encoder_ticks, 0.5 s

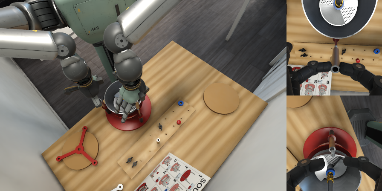R joints 131 35 -119 133 -66 25 3, 382 -157 218, -5 -1 -100, -100 -1 5, 29, tips 0 -24 129, 23 99 133, 0 22 131, -23 100 132. L joints 125 9 -111 97 -69 32 109, 500 -10 269, 1 -3 -100, -36 93 -3, 9, tips 0 16 129, 23 -79 145, 0 -11 130, -23 -85 142. Torso joints 779. Base. Camera 766 -39 873, -42 10 -90, 37 93 -7
3541,2450,699,3562,1297,2329,2085,29,0,-24,129,23,99,133,0,22,131,-23,100,132,3476,2147,790,3148,1261,2414,3288,9,0,16,129,23,-79,145,0,-11,130,-23,-85,142,779,0,0,2048

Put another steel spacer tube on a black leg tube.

3541,2450,699,3562,1297,2329,2085,29,0,-24,129,23,103,128,0,22,131,-23,104,128,3459,2148,787,3154,1268,2395,3295,0,0,11,126,23,-79,145,0,-2,126,-23,-85,142,779,0,0,2048
